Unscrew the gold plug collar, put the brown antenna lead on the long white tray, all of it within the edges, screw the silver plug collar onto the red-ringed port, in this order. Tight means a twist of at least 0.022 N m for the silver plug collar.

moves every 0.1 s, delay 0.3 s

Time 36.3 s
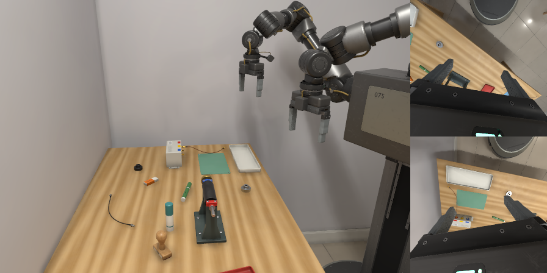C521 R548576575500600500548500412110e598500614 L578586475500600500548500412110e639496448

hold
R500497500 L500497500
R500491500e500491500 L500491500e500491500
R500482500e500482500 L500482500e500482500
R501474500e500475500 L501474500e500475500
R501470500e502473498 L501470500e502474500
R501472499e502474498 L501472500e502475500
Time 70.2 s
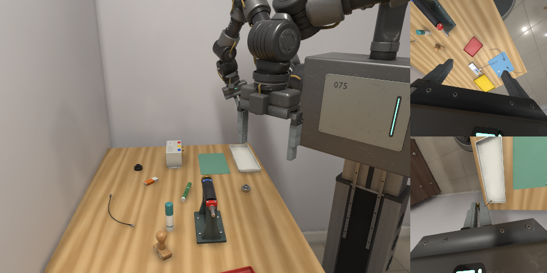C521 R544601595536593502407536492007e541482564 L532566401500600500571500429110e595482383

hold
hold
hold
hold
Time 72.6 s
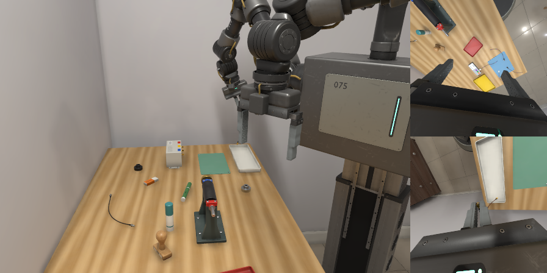C521 R544601595536593502407536492007e541482564 L532566401500600500571500429110e595482383

hold
hold
hold
hold
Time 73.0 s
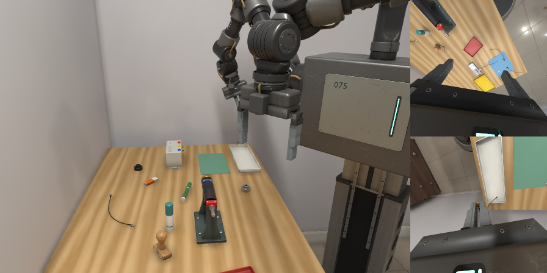C521 R544601595536593502407536492007e541482564 L532566401500600500571500429110e595482383

hold
hold
hold
hold
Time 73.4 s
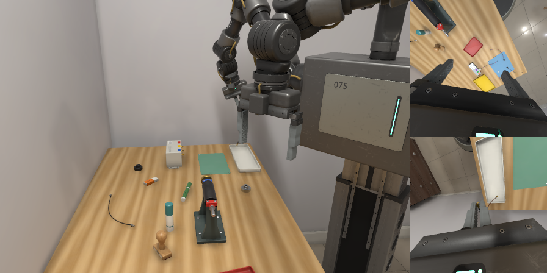C521 R544601595536593502407536492007e541482564 L532566401500600500571500429110e595482383

R500511500e491506502
R500522499500500501500e483512505
R500529499e477517506
R500530498500499501500e478518507
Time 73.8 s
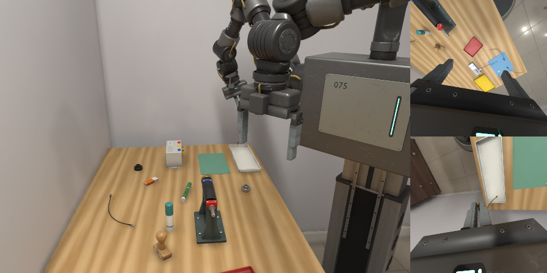C521 R544601595536593502407536492007e541482564 L532566401500600500571500429110e595482383

R500530491e483519508
R501531482500500502500e489518510
R501533475e491520512
R502535472500500502500
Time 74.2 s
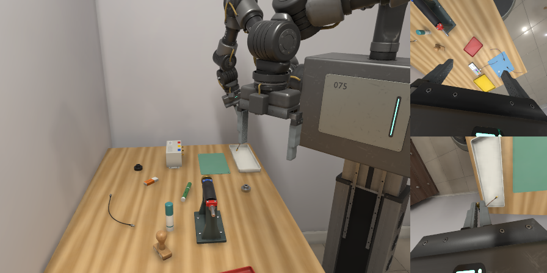C521 R544612594535594502407535492007e534488567 L532566401500600500571500429110e595482383

R501537471500500502500
R501537473500500503500
R500537473
R501537474500500502500
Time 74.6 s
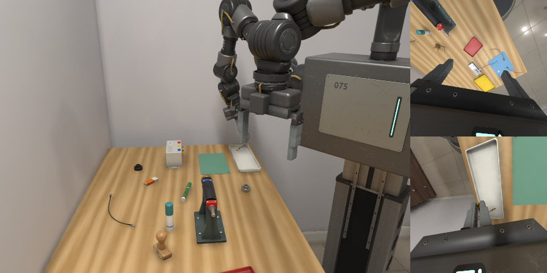C521 R545625585533594502406533492007e529496571 L532566401500600500571500429110e595482384

R501538474500500503500
R500538476500500503500
R501535478500500503500
R501531481
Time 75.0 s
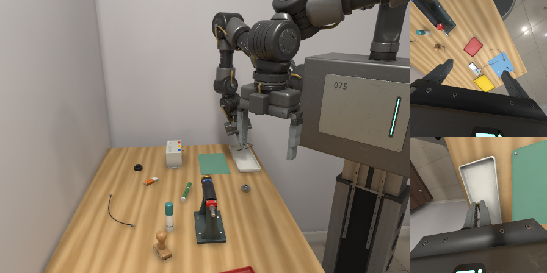C521 R545640575530595502405530492007e523508576 L532566401500600500571500429110e595482384

R501525485500500502500
R500519488
R500510493
hold
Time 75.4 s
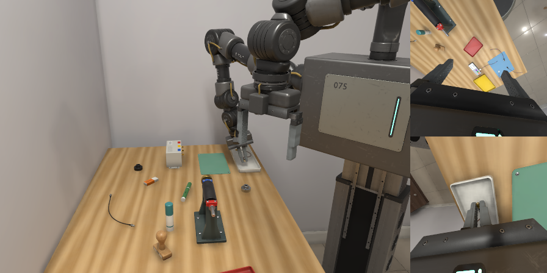C521 R545653567527596502404527492007e516523578 L532566401500600500571500429110e595482384

R500500500
hold
hold
hold
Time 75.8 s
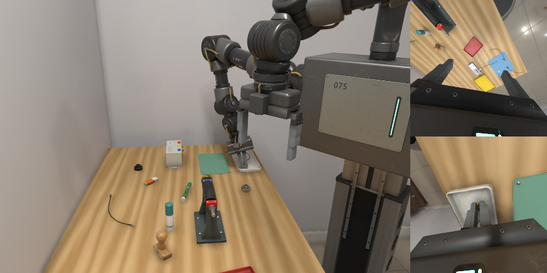C521 R545657564526596502404526492007e513529577 L532566401500600500571500429110e595482384

hold
hold
hold
hold
